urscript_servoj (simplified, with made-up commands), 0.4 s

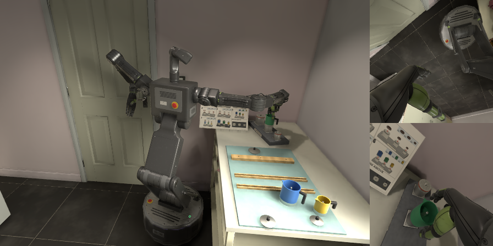R joints 33 91 -35 68 118 -62 -48, 416 -622 161, 1 0 -100, 95 31 1, 83, tips 15 -2 124, 24 96 125, 6 96 125, -10 40 66, -21 39 59. L joints 16 133 -61 138 116 -70 31, 25 379 162, -88 -37 -30, -21 -25 94, 96, tips 15 12 123, 21 -106 124, 4 -106 125, -13 -107 122, -28 -104 102. Torso joints 458. Base. Camera -1232 -643 785, 83 37 -42, 42 -91 2
right: servoj([0.5821, 1.5876, -0.6057, 1.1831, 2.0602, -1.0761, -0.8329])
right: rq_move(35)
right: set_thumb([0.015, -0.002, 0.124])
right: set_index([0.024, 0.096, 0.125])
right: set_middle([0.006, 0.096, 0.125])
right: set_ring([-0.010, 0.040, 0.066])
right: set_little([-0.021, 0.039, 0.059])
left: servoj([0.2780, 2.3246, -1.0571, 2.4117, 2.0165, -1.2226, 0.5474])
left: rq_move(0)
left: set_thumb([0.015, 0.012, 0.123])
left: set_index([0.021, -0.106, 0.124])
left: set_middle([0.004, -0.106, 0.125])
left: set_ring([-0.013, -0.107, 0.122])
left: set_little([-0.028, -0.104, 0.102])
set_torso([0.458])
set_base([0.000, 0.000, 0.0000])

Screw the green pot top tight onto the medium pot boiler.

right: servoj([0.5562, 1.5885, -0.6351, 1.1865, 2.0931, -1.0292, -0.8570])
right: rq_move(131)
right: set_thumb([0.015, 0.014, 0.125])
right: set_index([0.024, 0.085, 0.125])
right: set_middle([0.006, 0.086, 0.124])
right: set_ring([-0.010, 0.040, 0.065])
right: set_little([-0.021, 0.038, 0.059])
set_base([0.000, 0.000, -0.0002])
